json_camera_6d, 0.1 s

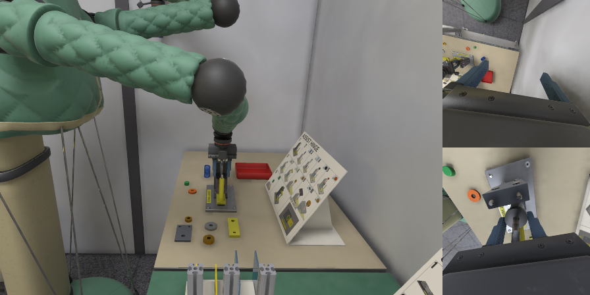R 1 105 1173, -4 94 33, 100 2 4, 45. L -313 -565 1459, -4 94 33, -2 -33 94, 110. Base. Camera 602, 3 -94 -33
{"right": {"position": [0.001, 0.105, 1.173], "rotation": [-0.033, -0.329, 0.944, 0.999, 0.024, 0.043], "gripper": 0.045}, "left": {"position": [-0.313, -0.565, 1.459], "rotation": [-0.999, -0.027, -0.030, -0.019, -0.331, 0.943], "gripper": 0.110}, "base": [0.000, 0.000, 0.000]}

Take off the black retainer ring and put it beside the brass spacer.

{"right": {"position": [0.001, 0.104, 1.172], "rotation": [-0.032, -0.329, 0.944, 0.999, 0.016, 0.040], "gripper": 0.035}, "left": {"position": [-0.313, -0.565, 1.459], "rotation": [-0.999, -0.027, -0.030, -0.019, -0.331, 0.943], "gripper": 0.110}, "base": [0.000, 0.000, 0.000]}
